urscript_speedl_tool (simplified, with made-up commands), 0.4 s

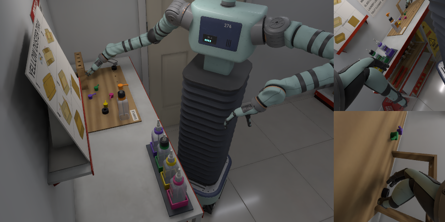R -481 841 1357, -67 70 26, -37 0 -93, 42, tips 13 12 104, 18 66 105, 4 67 105. L 303 697 729, 0 100 0, 100 0 4, 81, tips 13 10 103, 18 -89 104, 3 -90 105. Base. Camera 879, 1 65 76, 100 -1 0

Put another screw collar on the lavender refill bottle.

right: speedl(in_tool([-0.025, 0.072, 0.045, 0.00, 0.00, 0.00]), a=5)
right: rq_move(121)
right: set_thumb([0.000, 0.000, 0.000])
right: set_index([0.000, 0.000, 0.000])
right: set_middle([0.000, 0.000, 0.000])
left: speedl(in_tool([-0.001, -0.001, 0.000, 0.00, 0.00, 0.00]), a=5)
left: rq_move(0)
left: set_thumb([0.000, 0.000, 0.000])
left: set_index([0.000, 0.000, 0.000])
left: set_middle([0.000, 0.000, 0.000])
set_base([0.000, 0.000, 0.000])
